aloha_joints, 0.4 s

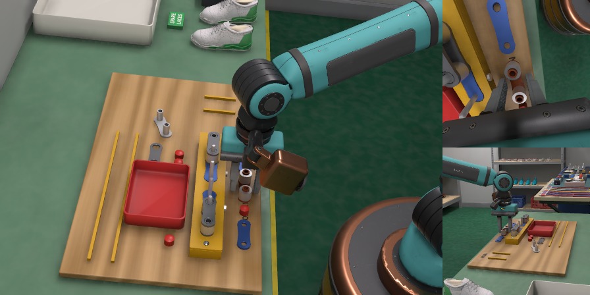R joints 0 -2 109 0 73 -67, 628 3 30, 0 0 -100, -92 39 0, 34. Camera 1132 929 972, -33 -70 -63, -93 35 10
[-0.007, -0.029, 1.902, -0.003, 1.266, -1.168, 0.31]

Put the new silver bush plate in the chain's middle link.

[0.050, -0.024, 1.762, 0.000, 1.398, -1.301, 0.31]
